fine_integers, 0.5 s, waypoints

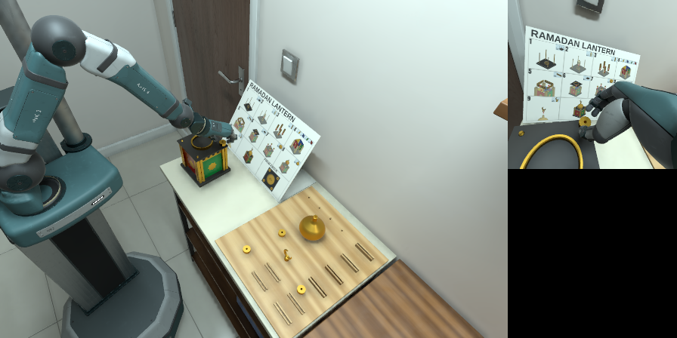R 190 562 183, -29 29 -91, 70 71 0, 30, tips 16 24 124, 24 69 126, 6 69 125. Base. Camera 826 -14 943, -43 52 -73, 75 66 3
19005,56217,18269,-10393,-25411,-2268,3038,1566,2403,12427,2403,6936,12555,622,6947,12512,0,0,0

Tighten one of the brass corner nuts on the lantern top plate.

19095,56242,19237,-10291,-25494,-2145,3234,1524,2344,12438,2403,7036,12555,626,7035,12527,-5,1,4
